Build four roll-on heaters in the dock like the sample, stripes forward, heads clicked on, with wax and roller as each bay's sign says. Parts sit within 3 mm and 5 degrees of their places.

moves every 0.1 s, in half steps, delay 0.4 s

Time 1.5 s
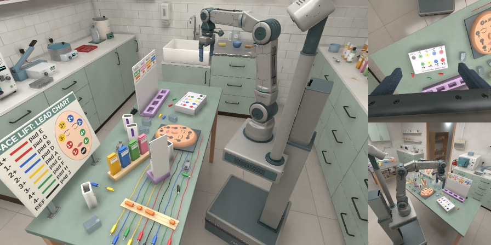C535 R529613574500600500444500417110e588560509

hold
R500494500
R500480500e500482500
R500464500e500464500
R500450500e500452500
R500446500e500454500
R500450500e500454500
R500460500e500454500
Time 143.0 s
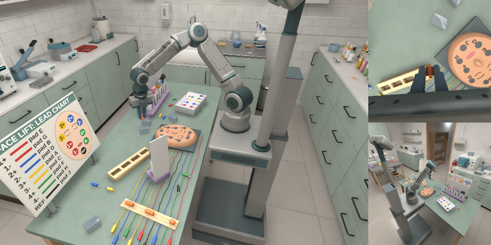C535 R442663495493600501585505552015e514568537

R518486648518526506500
R518488648518528506500
R516488648518528506500
R516492646518528504500
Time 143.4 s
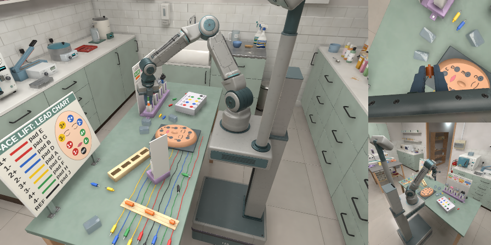C535 R446659524489599513593506537015e528562539

R514492648518528502500e503514526
R512494648518528502500e497522534
R512496648518528502500
R510498646516528502500
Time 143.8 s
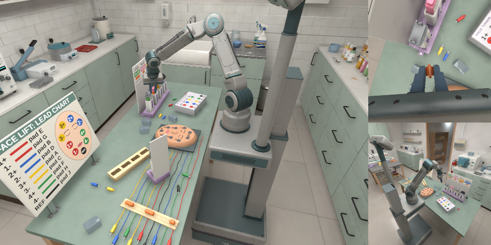C535 R449657554489596526598506520015e534560542

R508500644516528500500
R506504644516528498500
R504506634516526498500e467554543
R501506618514522498500
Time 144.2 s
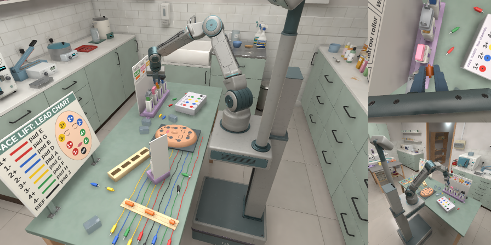C535 R452656583494592539600506501015e534564548

R500506588510516498500
R500504560506510500500
R499502528504506500500
R498500510502502500500
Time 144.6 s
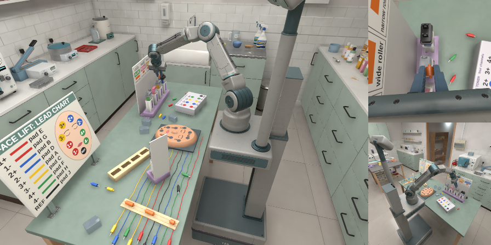C535 R453656612504587548598506482015e528573556

hold
R498500498
hold
hold
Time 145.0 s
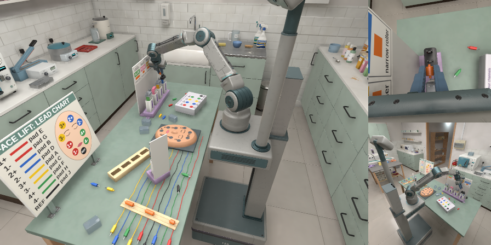C535 R453657626509585552596506474015e524580560

R506502516
R511504534
R515508544
R513508538
R509504524
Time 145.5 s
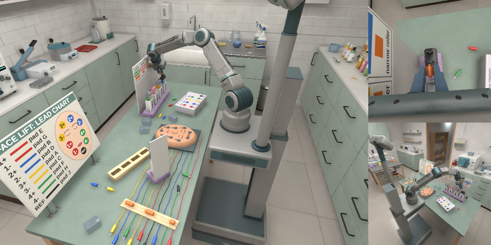C535 R453657626509585552596506474015e524580560

hold
R500500502500498500500
hold
R500500498
